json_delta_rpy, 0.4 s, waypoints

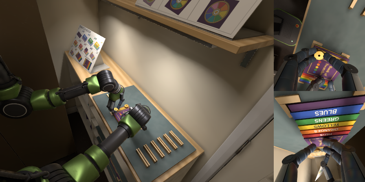R 561 116 936, -4 67 -74, -100 -6 1, 15, tips 0 -16 145, 12 16 146, -12 16 147. L 503 190 933, -1 0 -100, 93 37 -1, 16, tips 0 18 144, 12 -15 146, -12 -14 145. Camera 263 -350 1527, 44 66 -61, 87 -48 11

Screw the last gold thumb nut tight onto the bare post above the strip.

{"right": {"position": {"x": -0.1, "y": 0.2, "z": -3.3}, "rotation": {"roll": -0.1, "pitch": -0.1, "yaw": 0.0}, "grip": 0.13, "thumb": {"thumb_x": 0.0, "thumb_y": -0.1, "thumb_z": 0.0}, "index": {"index_x": 0.0, "index_y": 0.6, "index_z": 1.0}, "middle": {"middle_x": 0.0, "middle_y": 0.1, "middle_z": 0.0}}, "left": {"position": {"x": 0.7, "y": -0.4, "z": -0.3}, "rotation": {"roll": -0.5, "pitch": -0.8, "yaw": -16.7}, "grip": 0.16, "thumb": {"thumb_x": 0.0, "thumb_y": 2.9, "thumb_z": 0.2}, "index": {"index_x": 0.0, "index_y": -2.8, "index_z": 0.3}, "middle": {"middle_x": 0.0, "middle_y": -2.7, "middle_z": 0.3}}}
